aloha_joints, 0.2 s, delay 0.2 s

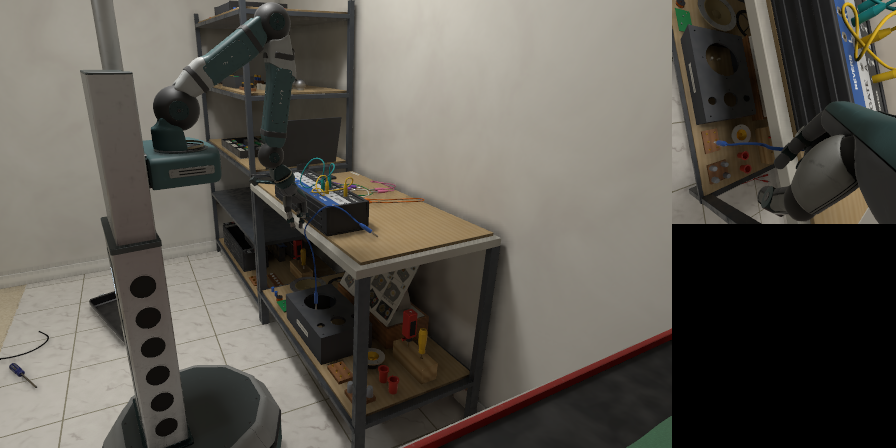R joints 7 45 144 -36 -39, 377 -46 849, -10 -37 -92, 88 41 -26, 14, tips 15 24 124, 16 62 124, 6 44 73. Torso joints 735. Base. Camera -190 -1230 1339, 48 80 -35, 86 -51 0
[0.114, 0.789, 2.516, -0.631, -0.682, 0.14, 0.015, 0.024, 0.124, 0.016, 0.062, 0.124, 0.006, 0.044, 0.073, 0.735, 0.000, 0.000, 0.000]

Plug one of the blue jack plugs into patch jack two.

[0.012, 1.242, 2.350, -1.128, -0.750, 0.09, 0.015, 0.031, 0.123, 0.016, 0.060, 0.124, 0.006, 0.043, 0.072, 0.735, 0.000, 0.000, 0.000]
